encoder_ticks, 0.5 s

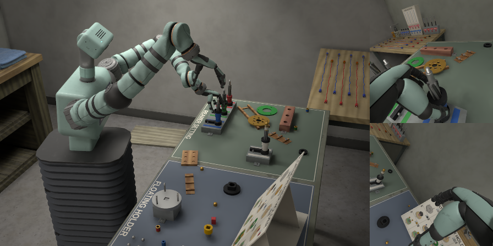R joints 121 63 -59 50 123 -122 56, 579 -331 1366, 0 0 -100, 100 0 0, 81, tips 13 -10 103, 18 89 104, 3 90 105. L joints 104 65 -102 107 66 -62 149, 602 176 1007, 29 -41 -86, -81 -58 0, 32, tips 13 -9 105, 13 -70 106, 5 -37 55. Torso joints 246. Base. Camera 648 -1645 1952, -10 87 -49, 99 10 -3
3420,2766,1381,2622,3451,655,2690,81,13,-10,103,18,89,104,3,90,105,3232,2786,883,3268,2804,1339,3740,32,13,-9,105,13,-70,106,5,-37,55,246,0,0,2048

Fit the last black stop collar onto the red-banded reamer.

3420,2766,1381,2623,3452,655,2690,81,13,-10,103,18,89,104,3,90,105,3264,2800,892,3270,2857,1327,3707,36,13,-6,105,13,-73,106,5,-37,62,246,0,0,2048
